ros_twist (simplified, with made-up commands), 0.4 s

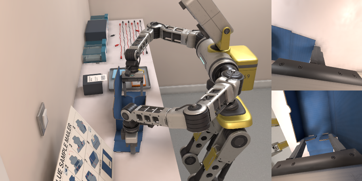R 444 -92 962, 2 24 -97, 100 -9 0, 76. L 469 281 899, -1 -1 -100, 9 100 -1, 0. Base. Camera 485 1296 1823, -3 -85 -52, -100 6 -4

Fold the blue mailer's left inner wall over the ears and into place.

right_twist: {linear: {x: 0.000, y: 0.000, z: 0.000}, angular: {x: 0.00, y: 0.00, z: 0.00}}
right_gripper: {position: 0.076}
left_twist: {linear: {x: 0.001, y: -0.001, z: -0.020}, angular: {x: 0.01, y: 0.01, z: 0.00}}
left_gripper: {position: 0.000}
cmd_vel: {linear: {x: 0.000, y: 0.000}, angular: {z: 0.000}}
